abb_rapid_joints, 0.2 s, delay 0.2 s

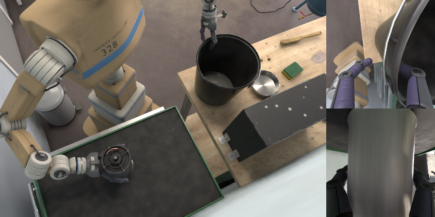R joints -30 40 33 110 -56 14 -57, 342 -360 78, 70 61 -37, -65 76 0, 122, tips 0 -69 146, 0 69 147. L joints 124 55 -124 130 -60 -1 -49, 368 290 150, 27 -16 -95, 82 -48 32, 33, tips 0 24 146, 0 -25 147. Torso joints 644. Camera 532 -463 1089, -16 36 -92, 85 53 5
T_ROB_R: MoveAbsJ [-30.3,39.8,33.3,110.4,-56.3,14.1,-56.8], vmax, fine, tool0;
T_ROB_R: g_MoveTo 121.8;
T_ROB_R: Set_thumb [0.0,-69.2,145.9];
T_ROB_R: Set_index [0.0,69.1,146.8];
T_ROB_L: MoveAbsJ [124.4,55.5,-124.0,129.8,-60.3,-0.9,-49.2], vmax, fine, tool0;
T_ROB_L: g_MoveTo 33.1;
T_ROB_L: Set_thumb [0.0,24.2,146.2];
T_ROB_L: Set_index [0.0,-25.5,147.2];
Set_torso [643.7];

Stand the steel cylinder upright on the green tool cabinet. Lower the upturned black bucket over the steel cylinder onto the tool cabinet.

T_ROB_R: MoveAbsJ [-29.8,39.9,32.7,109.7,-56.1,14.0,-57.3], vmax, fine, tool0;
T_ROB_R: g_MoveTo 116.8;
T_ROB_R: Set_thumb [0.0,-69.2,146.4];
T_ROB_R: Set_index [0.0,64.1,146.8];
T_ROB_L: MoveAbsJ [122.7,55.9,-124.3,126.8,-58.7,-0.8,-54.4], vmax, fine, tool0;
T_ROB_L: g_MoveTo 24.0;
T_ROB_L: Set_thumb [0.0,22.6,146.2];
T_ROB_L: Set_index [0.0,-19.5,146.8];
